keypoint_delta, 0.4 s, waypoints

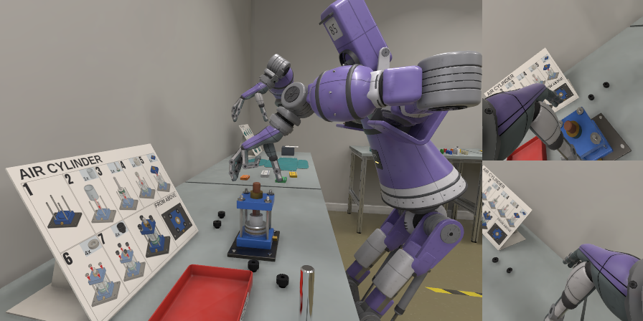R 35 12 1105, 0 100 0, -100 0 2, 96, tips 15 -12 123, 21 106 124, 4 106 125, -13 107 122. L 41 159 740, 0 100 0, 98 0 -20, 96, tips 15 13 123, 23 -106 124, 6 -105 125, -10 -40 66. Base. Camera 350, 0 16 99, 100 0 0

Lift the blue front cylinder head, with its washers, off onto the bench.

R500500500 L500507500500500500500500500t500500500i500500500m500499500r500501499 B500500500
